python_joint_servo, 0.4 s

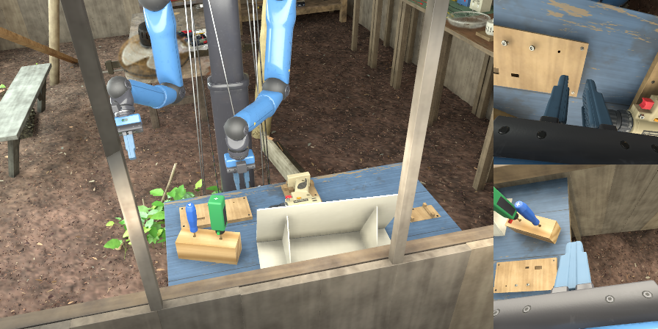R joints 25 -7 130 25 -86 149, 483 -303 1115, 68 15 -72, 21 -98 0, 0. L joints -29 6 92 0 -99 37, 425 28 925, -2 1 -100, -14 99 1, 22. Torso joints 833. Base. Camera 1677 48 1854, -83 0 -56, 5 100 -7
right.servo_j([0.445, -0.123, 2.273, 0.439, -1.501, 2.606])
right.gripper.move(0.000)
left.servo_j([-0.502, 0.111, 1.601, -0.003, -1.731, 0.639])
left.gripper.move(0.022)
torso.move(0.833)
base.move(0.000, 0.000, 0.000)

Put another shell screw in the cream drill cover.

right.servo_j([0.444, -0.123, 2.274, 0.439, -1.501, 2.606])
left.servo_j([-0.677, 0.175, 1.438, 0.001, -1.606, 0.819])
left.gripper.move(0.025)
